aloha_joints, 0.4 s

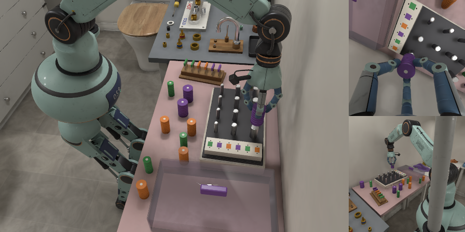R joints 14 41 68 -9 62 -94, 589 -188 175, -1 -17 -98, 9 98 -17, 31, tips 0 -23 146, 20 11 146, -20 11 146. Torso joints 278. Base. Camera 499 -810 814, -17 65 -74, 98 18 -7
[0.237, 0.718, 1.182, -0.159, 1.081, -1.646, 0.22, 0.000, -0.023, 0.146, 0.020, 0.011, 0.146, -0.020, 0.011, 0.146, 0.278, 0.000, 0.000, 0.000]

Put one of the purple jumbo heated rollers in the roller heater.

[0.243, 0.741, 1.210, -0.135, 1.029, -1.657, 0.11, 0.000, -0.018, 0.144, 0.012, 0.006, 0.143, -0.011, 0.006, 0.142, 0.278, 0.000, 0.000, 0.000]
